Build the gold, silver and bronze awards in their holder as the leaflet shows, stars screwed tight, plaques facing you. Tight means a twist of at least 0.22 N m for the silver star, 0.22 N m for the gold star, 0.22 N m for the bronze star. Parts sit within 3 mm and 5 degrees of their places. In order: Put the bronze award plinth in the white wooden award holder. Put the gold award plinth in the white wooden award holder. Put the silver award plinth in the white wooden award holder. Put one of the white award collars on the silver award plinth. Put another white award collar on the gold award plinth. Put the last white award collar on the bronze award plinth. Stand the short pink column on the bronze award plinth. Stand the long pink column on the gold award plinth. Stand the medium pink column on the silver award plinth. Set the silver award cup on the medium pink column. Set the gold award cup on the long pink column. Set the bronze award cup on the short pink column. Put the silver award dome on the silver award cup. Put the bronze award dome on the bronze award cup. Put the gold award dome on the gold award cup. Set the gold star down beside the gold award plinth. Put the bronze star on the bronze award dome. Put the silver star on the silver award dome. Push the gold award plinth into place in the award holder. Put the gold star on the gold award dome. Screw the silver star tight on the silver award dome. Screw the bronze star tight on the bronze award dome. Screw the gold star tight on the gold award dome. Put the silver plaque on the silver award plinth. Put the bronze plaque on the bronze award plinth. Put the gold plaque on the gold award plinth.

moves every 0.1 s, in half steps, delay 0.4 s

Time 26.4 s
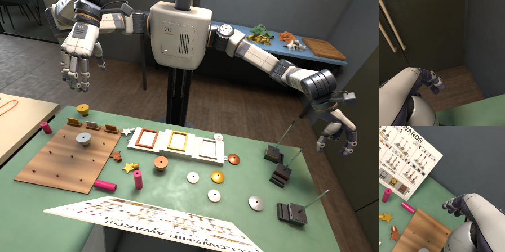C544 R438576371500600500485500401096t515488623i521606624m504606625r487607622l472604602e387565445 L629602342500589454400500500066t515493625i524413626m506413625r490460566l478461559e619589441

L466550516501458501500e471502472
L467552515501460501500e482478478
L471554513501462501500e488456478
L477560513501460499500e482454475
L481568512500458500500e471472469
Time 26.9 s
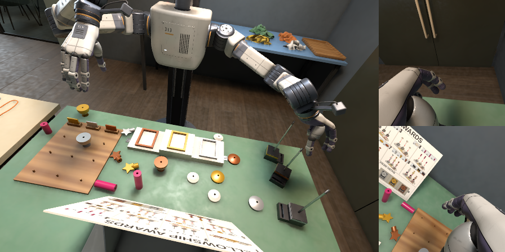C544 R438576371500600500485500401096t515488623i521606624m504606625r487607622l472604602e387565445 L622609346516589457407500464066t515493625i524413626m506412625r490460566l478461559e612592433

L484578509501460501500e463496469
L487584504501462501500e454518469
L491576503501468501500e455528473
L496560501500476500500e464526479
L499534501500486500500
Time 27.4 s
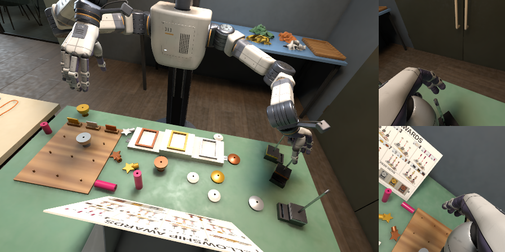C544 R438576371500600500485500401096t515488623i521606624m504606625r487607622l472604602e387565445 L616623349530589465424500435066t515493625i524413626m506412625r490460566l478461559e607585427

L500514500
hold
hold
L501512501
L500524503
